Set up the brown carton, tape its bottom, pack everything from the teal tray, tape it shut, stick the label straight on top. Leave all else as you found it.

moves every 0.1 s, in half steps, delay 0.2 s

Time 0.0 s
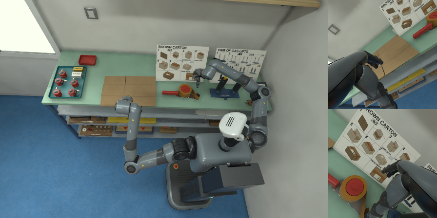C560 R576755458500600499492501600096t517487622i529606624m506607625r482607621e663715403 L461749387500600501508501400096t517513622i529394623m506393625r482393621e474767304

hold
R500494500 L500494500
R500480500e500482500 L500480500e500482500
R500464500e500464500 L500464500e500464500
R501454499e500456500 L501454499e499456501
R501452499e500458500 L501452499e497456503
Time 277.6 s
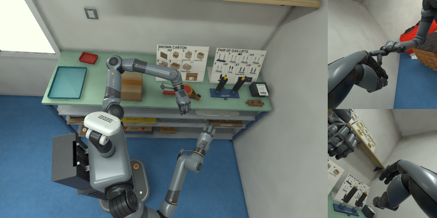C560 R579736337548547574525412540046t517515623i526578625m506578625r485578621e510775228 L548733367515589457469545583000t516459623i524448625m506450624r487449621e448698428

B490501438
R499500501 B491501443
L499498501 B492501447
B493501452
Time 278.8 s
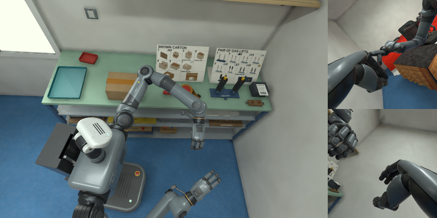C560 R575736282572547551538412527046t517515623i526578625m506578625r485578621e468775205 L557733321499589455502545589000t516459623i524448625m506450624r487449621e489698413

B503501501
B508501506
B515501510
R504504501 B522501513
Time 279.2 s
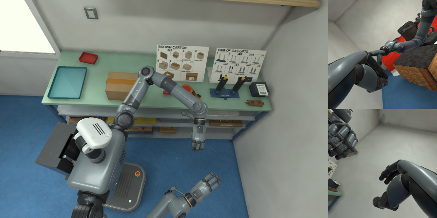C560 R577736283571547552537412528046t517515623i526578625m506578625r485578621e469775205 L558733323499589455501545589000t516459623i524448625m506450624r487449621e489698413

B528501514
B534501516
B540501521
R503500500 B545501526
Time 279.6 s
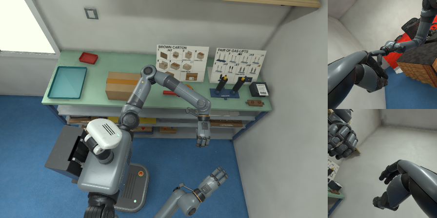C560 R589736290568547556536412530046t517515623i526578625m506578625r485578621e487775206 L568733328502589455496545589000t516459623i524448625m506450624r487449621e494698415

L503502503 B550501529
B555502533
B559502537
B562502539
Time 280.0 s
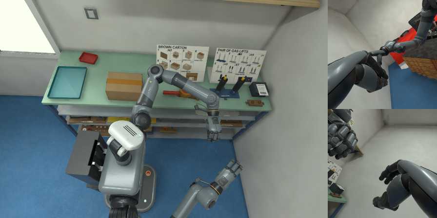C560 R611736303562547563533412533046t517515623i526578625m506578625r485578621e518775209 L586733339506589455487545588000t516459623i524448625m506450624r487449621e504698418

R500500503 B565502540
B567502543
B568503545
B570503547
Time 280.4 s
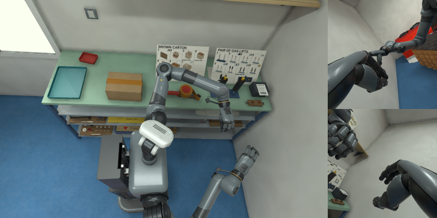C560 R638736323554547570528412537046t517515623i526578625m506578625r485578621e557775218 L609733355512589456476545586000t516459623i524448625m506450624r487449621e517698423

B571503546
B571503545
B571503546
B569503545
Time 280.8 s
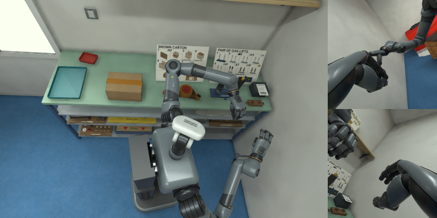C560 R666736354541547578522412542046t517515623i526578625m506578625r485578621e599775234 L632733380519589459462545581000t516459623i524448625m506450624r487449621e529698431

B567503544
B564503542
B562502540
B558502537
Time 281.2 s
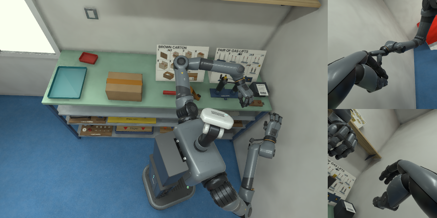C560 R684736379531547583517412544046t517515623i526578625m506578625r485578621e637775255 L647733401524589461452545575000t516459623i524448625m506450624r487449621e539698440

B554502535
B549501532
R496498499 B544501527
B538501525
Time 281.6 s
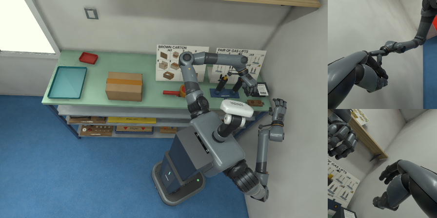C560 R699736407521547586511412546046t517515623i526578625m506578625r485578621e665775276 L659733424528589465443545569000t516459623i524448625m506450624r487449621e547698448

B533501522
R497498497 B527501517
R499498496 L500498497 B521500512
B514500508
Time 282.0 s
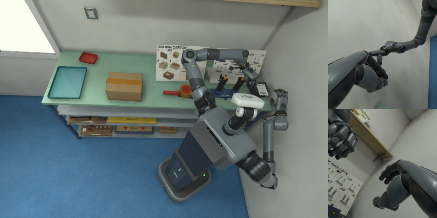C560 R705736421516547587508412546046t517515623i526578625m506578625r485578621e681775290 L664733436530589466439545565000t516459623i524448625m506450624r487449621e551698454

B508500505
hold
L496498499
hold
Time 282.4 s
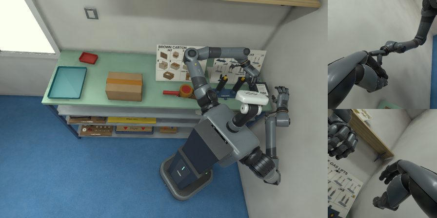C560 R707736424515547587508412546046t517515623i526578625m506578625r485578621e685775293 L666733439531589467438545564000t516459623i524448625m506450624r487449621e554698456

hold
hold
hold
R500500500
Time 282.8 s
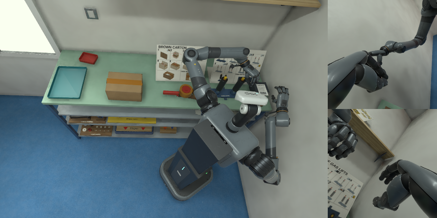C560 R707736424515547587508412546046t517515623i526578625m506578625r485578621e685775293 L666733439531589467438545564000t516459623i524448625m506450624r487449621e553698455

hold
hold
hold
R509522506
R520546511
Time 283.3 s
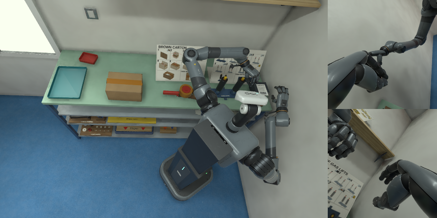C560 R706736424514547587507412546046t517515623i526578625m506578625r485578621e685775293 L666733439531589467438545564000t516459623i524448625m506450624r487449621e553698455

R528566517
R536580521
R537588522
R537588522500498500500
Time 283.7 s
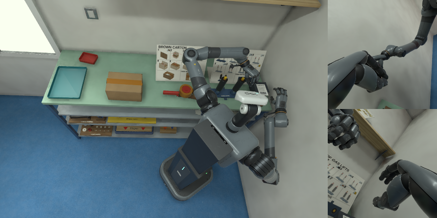C560 R712750428514547587507412546046t517515623i526578625m506578625r485578621e683777294 L666733439531589467438545564000t516459623i524448625m506450624r487449621e553698455

R537590522
R537588525
R534584528
R529580531
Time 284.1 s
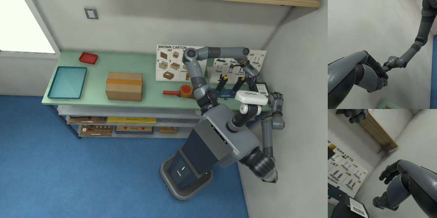C560 R720767432514547587507412546046t517515623i526578625m506578625r485578621e683777298 L666733439531589467438545564000t516459623i524448625m506450624r487449621e553698455

R517562534
R509542531
R504522518
R501506504
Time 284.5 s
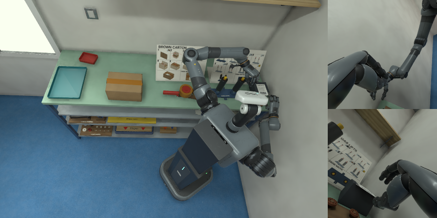C560 R725783439513547587507412546046t517515623i526578625m506578625r485578621e682776307 L666733439531589467438545564000t516459623i524448625m506450624r487449621e553698455

hold
hold
R500506523t500504500i500497500m500497500r500497500
R502512544t500506500i499495500m500495500r500495500
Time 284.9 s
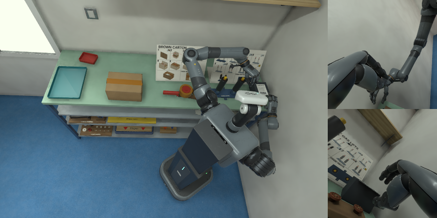C560 R725785441514547587507412546046t517515623i526578625m506578625r485578621e682776308 L666733439531589467438545564000t516459623i524448625m506450624r487449621e553698455

R502512555i499495500m500495500
R501512557t500504500i499494500m500495500r500495500
R501506548500502500500t500504500i499494500m500495500r500495500
R500502534i499494500m500495500r500495500
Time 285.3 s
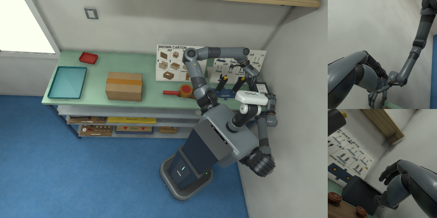C560 R726787450513547587507412546036t517521623i526574625m506574625r485574621e682773321 L666733439531589467438545564000t516459623i524448625m506450624r487449621e553698455

R499500516t500504500i499494500m500495500r500495500
R499498504t500504500i499494500m500495500r500495500
Rt500504500i499494500m500495500r500495500
Rt500504500i499494500m500495500r500495500
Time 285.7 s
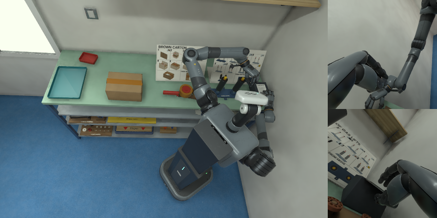C560 R725788457514547587507412546024t517525624i525565625m506567625r486567621e681771326 L666733439531589467438545564000t516459623i524448625m506450624r487449621e553698455

Rt500504500i499494500m500495500r500495500
Rt500504500i499493500m500494500r500495500
Rt500504500i499493500m500494500r500495500
Rt500505500i499493499m500494500r500495500
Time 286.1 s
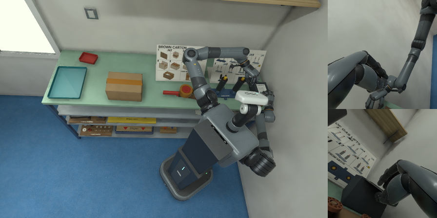C560 R725788457514547587507412546015t517529624i525559625m506561625r486562621e681771326 L666733439531589467438545564000t516459623i524448625m506450624r487449621e553698455

Rt500505500i500497499m500494500r500495500
Rt500505500m500494500r500495500
Rt500505500r500495500
Rt500505500m500499499
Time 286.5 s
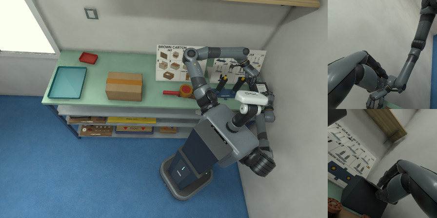C560 R725787457514547587507412546003t517535624i524554625m506554625r487555621e681771326 L666733439531589467438545564000t516459623i524448625m506450624r487449621e553698455

Rt500504499i500497499m500497498r501494500
Rt501508497i499494498m500495497
Rt501512495i499491497m500493497r500497499
Rt501513495r500496498
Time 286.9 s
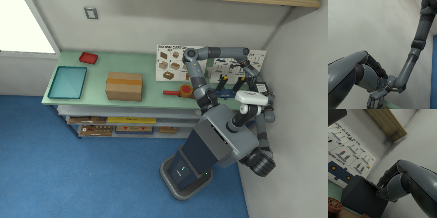C560 R725787456514547587507411546001t517536624i524554625m506554625r487551622e681771326 L666733439531589467438545564000t516459623i524448625m506450624r487449621e553698455

R501502499
R501500499r500497499
R501496496
R501484490
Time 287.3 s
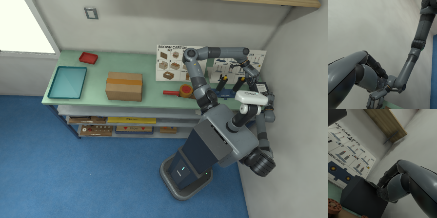C560 R725787457514546587507411546000t517538623i524552625m506553625r487550621e681771326 L665733439531589467438545564000t516459623i524448625m506450624r487449621e553698455

R501472484r500496498
R501452479
R498434482
R498420482
